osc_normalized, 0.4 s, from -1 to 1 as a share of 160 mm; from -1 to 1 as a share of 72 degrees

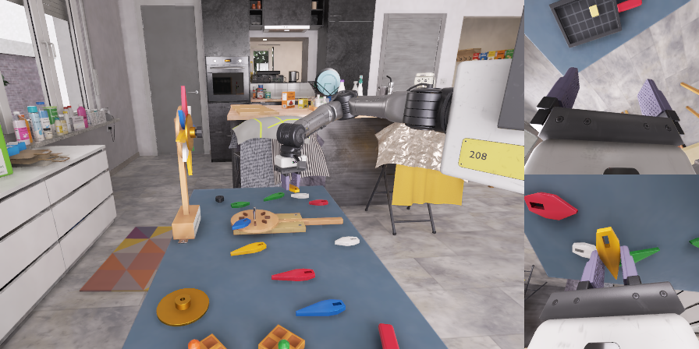R 270 -534 818, 0 0 -100, 99 -12 0, 28. L 488 235 1048, 10 -30 -95, -93 -37 2, 94. Base. Camera 857 248 1159, -49 -82 -30, -85 52 -1

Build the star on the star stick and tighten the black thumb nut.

[0.133, 0.130, -0.001, -0.001, 0.003, -0.230, 1.00, 0.000, 0.000, 0.000, 0.000, 0.000, 0.000, -1.00, 0.000, 0.000, 0.000]
